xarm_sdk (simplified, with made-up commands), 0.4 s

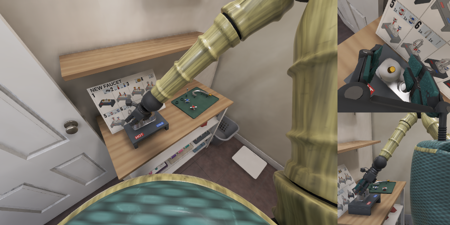R 539 222 145, 25 59 -77, 92 -38 1, 56. Base. Head 3 46. Camera 132 4 616, 70 4 -72, 5 -100 0
arm.set_servo_cartesian([538.6, 221.8, 145.2, 179.6, -39.9, 67.8])
arm.set_gripper_position(424)
base.move(0.0, 0.0, 0.0)
head.move(2.9, 45.7)

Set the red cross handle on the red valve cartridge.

arm.set_servo_cartesian([555.3, 196.9, 187.1, 179.7, -39.0, 63.9])
